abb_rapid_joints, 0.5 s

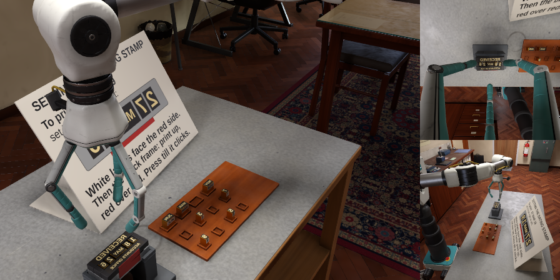R joints 97 -4 -99 58 -80 85 10, 554 183 182, 0 0 -100, -63 -78 0, 69, tips 0 -41 199, 36 20 199, -36 20 199. Torso joints 379. Base. Camera 190 571 650, 37 -75 -55, -89 -45 0
MoveAbsJ [97.0,-3.9,-99.2,57.7,-80.0,84.8,9.7], vmax, fine, tool0;
g_MoveTo 69.3;
Set_thumb [0.0,-41.1,199.1];
Set_index [35.7,20.5,199.2];
Set_middle [-35.6,20.3,199.1];
Set_torso [378.8];
Set_base [0.0,0.0,0.0];

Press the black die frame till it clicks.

MoveAbsJ [98.2,-3.9,-98.6,57.5,-79.3,86.0,9.5], vmax, fine, tool0;
g_MoveTo 69.9;
Set_thumb [0.0,-41.3,199.1];
Set_index [36.0,20.6,199.3];
Set_middle [-35.9,20.4,199.1];
Set_base [-0.1,0.0,0.0];
